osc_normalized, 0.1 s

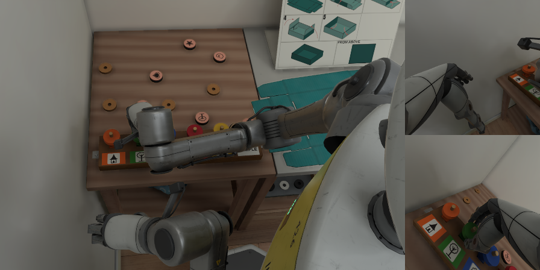R 542 -190 847, 1 0 -100, 77 -63 0, 38, tips 14 24 134, 25 78 136, 6 79 136, -11 47 60. L 410 47 926, 19 -29 -94, -86 -51 -2, 104, tips 9 10 133, 25 -112 135, 6 -113 135, -11 -113 131. Base. Camera 202 209 1718, 19 -48 -86, -88 -47 7

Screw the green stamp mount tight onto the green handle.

[0.003, -0.002, 0.000, 0.000, -0.001, 0.028, 0.54, -0.006, -0.043, 0.012, -0.001, 0.028, 0.007, -0.001, 0.033, 0.014, 0.000, 0.000, 0.000, 0.000, 0.000, 0.000, 0.000, 0.000, 0.000, -1.00, 0.000, 0.000, 0.000, 0.000, 0.000, 0.000, 0.000, 0.000, 0.000, 0.000, 0.000, 0.000, 0.000, 0.000, 0.000]
